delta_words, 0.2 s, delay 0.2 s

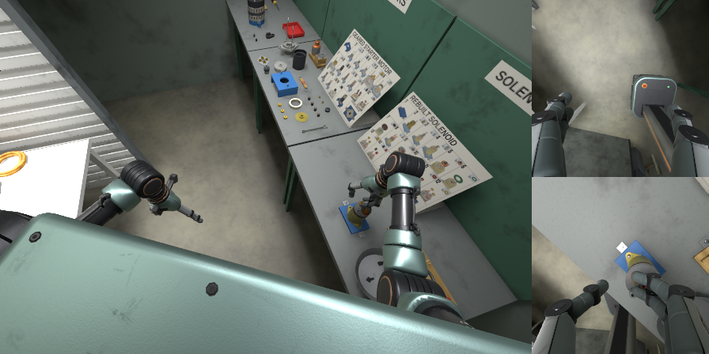R 334 717 330, -12 99 7, 88 14 -46, 32, tips 0 -25 146, 12 24 146, -12 24 147. L -288 681 254, 0 100 0, 97 0 -25, 126, tips 0 75 145, 12 -74 147, -12 -74 147. Base. Camera 1660, 0 86 50, 100 0 0

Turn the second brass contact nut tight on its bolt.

R near 20 ccw 52 tipright 1 open 1t500500500i500500500m500501500 L right 0 B500500500
